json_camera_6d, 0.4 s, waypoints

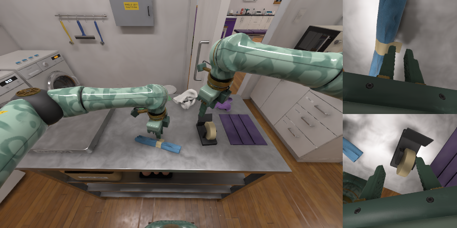R 139 -18 442, -1 60 80, 76 -52 40, 54. L -53 91 519, 0 71 70, 26 -68 69, 16. Base. Head 0 45. Camera 477, 0 -71 -71
{"right": {"position": [0.139, -0.018, 0.442], "rotation": [-0.655, -0.605, 0.453, 0.756, -0.518, 0.401], "gripper": 0.054}, "left": {"position": [-0.053, 0.091, 0.519], "rotation": [-0.965, -0.183, 0.189, 0.263, -0.678, 0.686], "gripper": 0.016}, "base": [0.000, 0.000, 0.000], "head": [0.000, 0.786]}

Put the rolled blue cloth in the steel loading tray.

{"right": {"position": [0.098, 0.027, 0.446], "rotation": [-0.800, -0.462, 0.384, 0.600, -0.606, 0.522], "gripper": 0.054}, "left": {"position": [-0.084, 0.088, 0.514], "rotation": [-0.965, -0.186, 0.184, 0.261, -0.676, 0.689], "gripper": 0.028}, "base": [0.000, 0.000, 0.000], "head": [-0.001, 0.786]}
